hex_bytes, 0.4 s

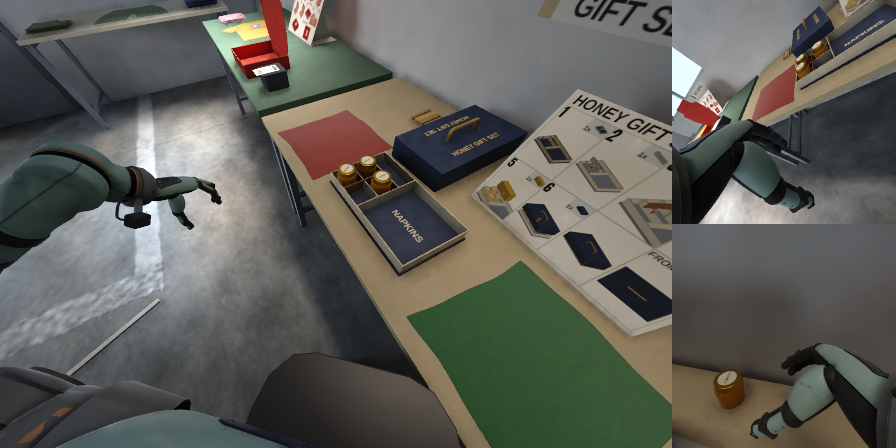R 803 378 97, -21 74 64, 95 1 31, 72, tips 13 -3 105, 18 81 105, 4 82 105. L -302 367 302, 0 100 0, -46 0 -89, 63, tips 13 -1 105, 17 -78 106, 4 -77 105. Base. Camera 511, -3 81 58, 100 4 0

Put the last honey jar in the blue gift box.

99896BADB8008008001B780080080080080080080080080080080080080080080035D800800800800800800800800800800800800
